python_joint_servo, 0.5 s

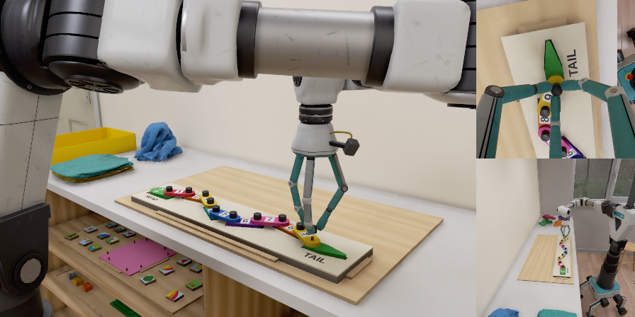R joints 72 81 -77 115 -96 85 92, 398 -355 72, 0 0 -100, -53 85 0, 14, tips 0 -12 200, 13 7 200, -11 6 200. Torso joints 339. Base. Camera -327 -532 409, 88 40 -26, 41 -91 -2
arm.servo_j([1.257, 1.410, -1.342, 2.010, -1.684, 1.481, 1.611])
arm.gripper.move(0.014)
arm.move_thumb(0.000, -0.012, 0.200)
arm.move_index(0.013, 0.007, 0.200)
arm.move_middle(-0.011, 0.006, 0.200)
torso.move(0.339)
base.move(0.000, 0.000, 0.000)

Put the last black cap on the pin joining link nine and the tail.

arm.servo_j([1.237, 1.399, -1.351, 1.999, -1.701, 1.457, 1.612])
arm.gripper.move(0.000)
arm.move_thumb(0.000, -0.007, 0.198)
arm.move_index(0.006, 0.004, 0.197)
arm.move_middle(-0.005, 0.003, 0.197)
